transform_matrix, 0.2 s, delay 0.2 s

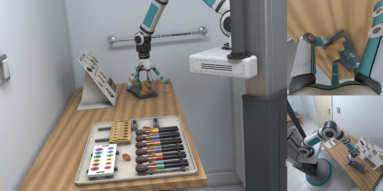R 603 47 67, 4 -1 -100, 91 -42 4, 57, tips 0 -38 145, 111 -36 130, 21 29 153, -21 29 153, -103 -34 138. Base. Camera -885 1477 571, 70 -66 -26, -70 -71 -10
matrix: 0.419 0.907 0.037 0.603 0.908 -0.419 -0.013 0.047 0.004 0.039 -0.999 0.067; gripper: 0.057; thumb: 0.000 -0.038 0.145; index: 0.111 -0.036 0.130; middle: 0.021 0.029 0.153; ring: -0.021 0.029 0.153; little: -0.103 -0.034 0.138
base: 0.000 0.000 0.000

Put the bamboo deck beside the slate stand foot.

gripper: 0.091; thumb: 0.000 -0.043 0.146; index: 0.112 -0.036 0.129; middle: 0.036 0.049 0.152; ring: -0.036 0.049 0.152; little: -0.112 -0.036 0.130
